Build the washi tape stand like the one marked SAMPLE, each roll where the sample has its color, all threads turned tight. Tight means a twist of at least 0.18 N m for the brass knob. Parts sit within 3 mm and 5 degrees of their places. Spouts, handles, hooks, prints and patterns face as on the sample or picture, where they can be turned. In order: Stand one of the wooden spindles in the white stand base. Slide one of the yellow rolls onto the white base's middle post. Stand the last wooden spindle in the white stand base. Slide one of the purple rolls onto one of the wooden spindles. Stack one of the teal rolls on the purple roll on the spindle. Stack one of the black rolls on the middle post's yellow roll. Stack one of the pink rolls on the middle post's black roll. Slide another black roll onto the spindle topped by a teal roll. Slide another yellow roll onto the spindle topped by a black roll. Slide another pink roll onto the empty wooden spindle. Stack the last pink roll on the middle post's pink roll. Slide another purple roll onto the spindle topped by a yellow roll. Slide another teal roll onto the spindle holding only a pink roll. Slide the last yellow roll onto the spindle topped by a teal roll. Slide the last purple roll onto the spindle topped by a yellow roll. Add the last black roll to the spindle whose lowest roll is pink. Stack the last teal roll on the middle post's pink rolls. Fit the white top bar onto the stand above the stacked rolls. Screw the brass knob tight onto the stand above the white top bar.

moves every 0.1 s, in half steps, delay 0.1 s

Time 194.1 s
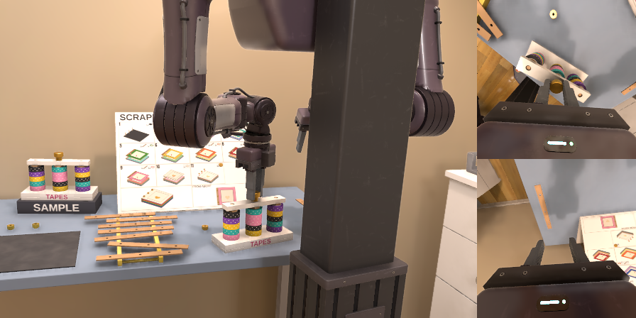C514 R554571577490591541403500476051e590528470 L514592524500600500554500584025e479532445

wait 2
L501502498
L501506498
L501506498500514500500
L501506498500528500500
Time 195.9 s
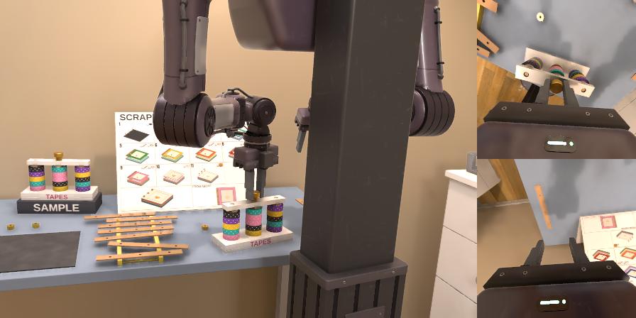C514 R554571577490591541403500476051e590528470 L514592524500600501575499566025e479532446

hold
hold
L499504498500512500500
L499506498500520500500
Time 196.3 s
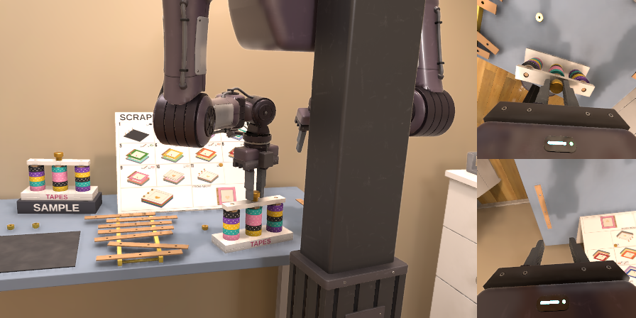C514 R554571577490591541403500476051e590528470 L514592524501600501576499565025e479532446

L499504498500516500500
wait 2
L501502498499500502500
L499500498499498502500
L499498498
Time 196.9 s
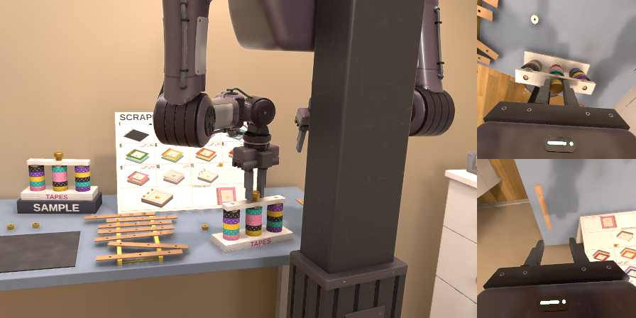C514 R554571577490591541403500476051e590528470 L514592524501600501581499559025e479532447

L499496498498498499515
hold
hold
hold
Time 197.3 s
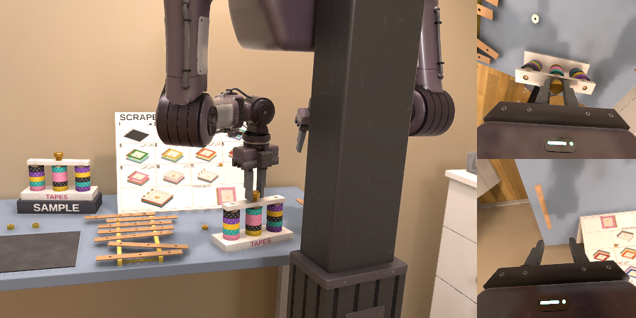C514 R554571577490591541403500476051e590528470 L514592524501600500580499559026e480532447

hold
hold
L501500498
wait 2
L499486498499498502500
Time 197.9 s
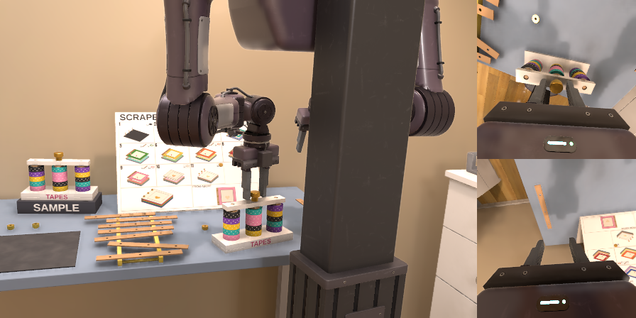C514 R554571577490591541403500476051e590528470 L514592524501600500580499560040e480532447

L499468496499500502503
L496446491
L489434480500500500509
L471444454
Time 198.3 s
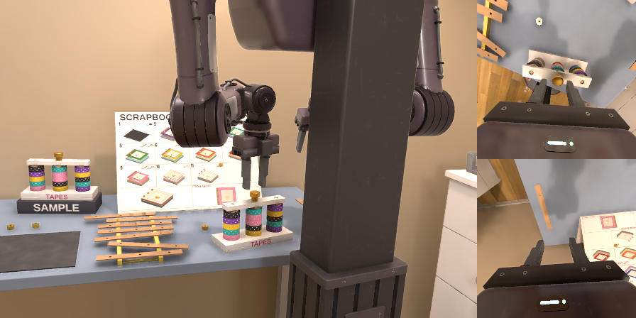C514 R554571577490591541403500476051e590528470 L513583523501600500580500560040e486532444

L453462432499500502516
L443472421
L443476421500500500504
L456482435
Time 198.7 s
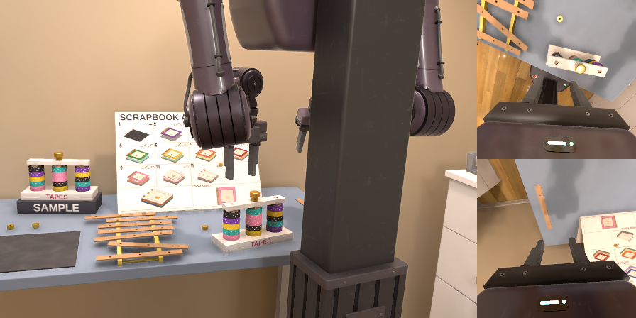C514 R554571577490591541403500476051e590528470 L503575509500600500580500560060e495528429

L469488454
L480492474
L489496487
hold
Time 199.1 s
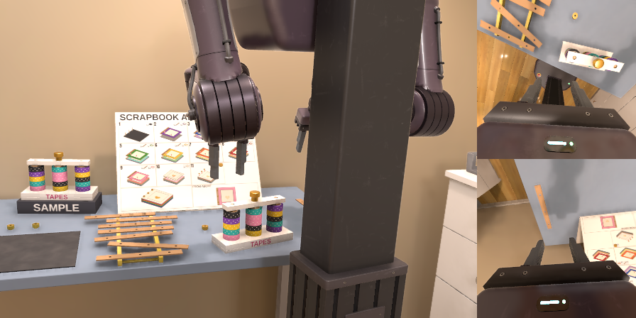C514 R554571577490591541403500476051e590528470 L497572500500600500580500560060e498524418

hold
L501498496
hold
hold
L501500498
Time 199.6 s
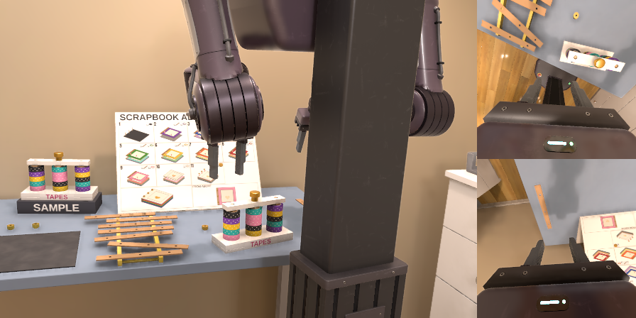C514 R554571577490591541403500476051e590528470 L497572500500600500580500560060e498523417

hold
hold
hold
hold
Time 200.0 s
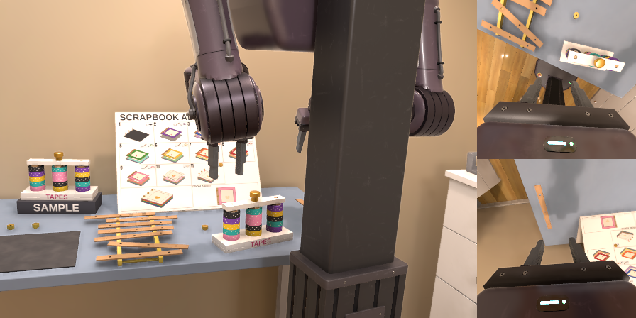C514 R554571577490591541403500476051e590528470 L497572500500600500580500560060e498523417

hold
hold
hold
hold
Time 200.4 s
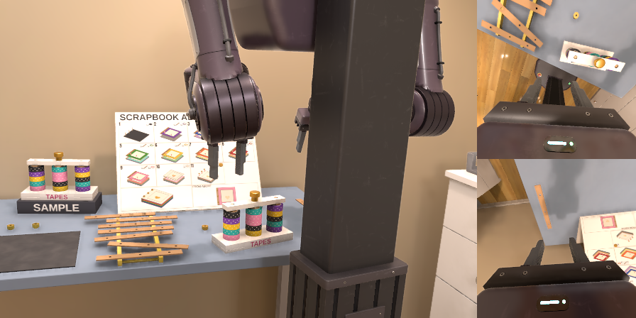C514 R554571577490591541403500476051e590528470 L497572500500600500580500560060e498523417

done
